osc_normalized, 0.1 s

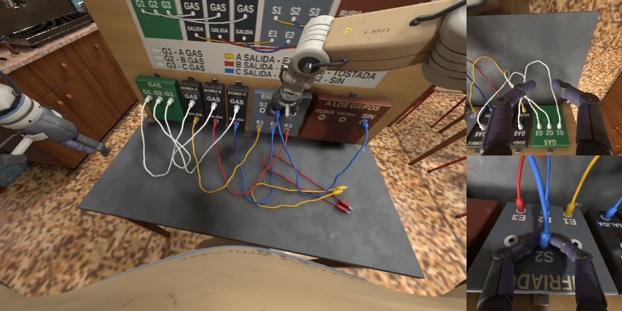R 581 -175 173, 46 -5 -89, 12 99 0, 15, tips 0 -15 145, 0 17 146. L 341 363 240, 21 -4 -98, 17 99 0, 27, tips 0 22 146, 0 -22 146. Base. Head 0 54. Camera 93 2 568, 58 0 -81, 0 -100 0

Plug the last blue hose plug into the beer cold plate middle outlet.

[-0.038, 0.007, 0.051, 0.000, 0.000, 0.000, 0.58, 0.000, -0.007, -0.001, 0.000, 0.006, 0.000, 0.000, 0.000, 0.000, 0.000, 0.000, 0.000, 0.57, 0.000, 0.000, 0.000, 0.000, 0.000, 0.000, 0.000, 0.000, 0.000, 0.000, 0.000]
